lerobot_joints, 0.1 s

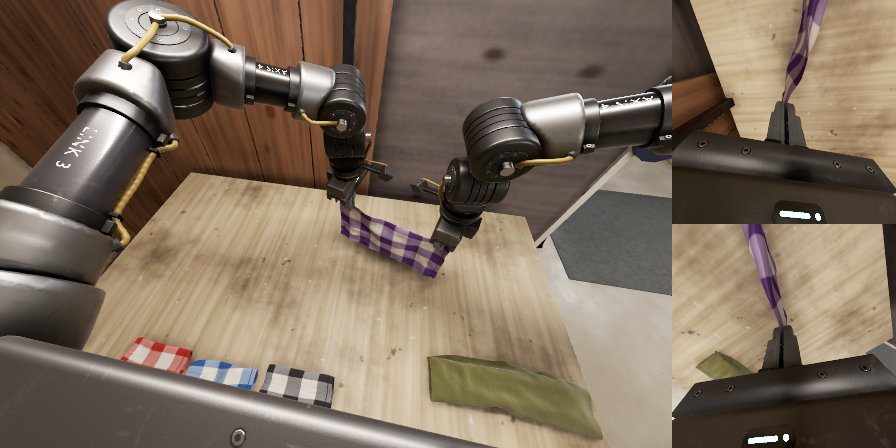R joints 109 18 -115 115 -70 1 114, 496 -154 979, 15 -6 -99, 93 -33 16, 2. L joints 105 8 -112 89 -65 7 62, 576 64 980, 15 -6 -99, -93 34 -16, 2. Torso joints 756. Base. Camera 126 14 1447, 63 12 -77, 18 -98 0
{"right_j1.pos": 109.1, "right_j2.pos": 18.3, "right_j3.pos": -114.5, "right_j4.pos": 114.7, "right_j5.pos": -70.0, "right_j6.pos": 0.5, "right_j7.pos": 113.9, "right_grip.pos": 2, "left_j1.pos": 105.1, "left_j2.pos": 8.3, "left_j3.pos": -112.3, "left_j4.pos": 89.4, "left_j5.pos": -65.4, "left_j6.pos": 7.0, "left_j7.pos": 61.7, "left_grip.pos": 2, "t1.pos": 756.1, "forward.pos": 0.0, "left.pos": 0.0, "turn_left.pos": 0.0}

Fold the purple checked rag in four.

{"right_j1.pos": 107.9, "right_j2.pos": 16.7, "right_j3.pos": -114.9, "right_j4.pos": 118.5, "right_j5.pos": -70.5, "right_j6.pos": -3.9, "right_j7.pos": 119.1, "right_grip.pos": 0, "left_j1.pos": 103.9, "left_j2.pos": 10.7, "left_j3.pos": -112.1, "left_j4.pos": 95.7, "left_j5.pos": -64.3, "left_j6.pos": 1.4, "left_j7.pos": 65.1, "left_grip.pos": 1, "t1.pos": 756.2, "forward.pos": 0.0, "left.pos": 0.0, "turn_left.pos": 0.0}
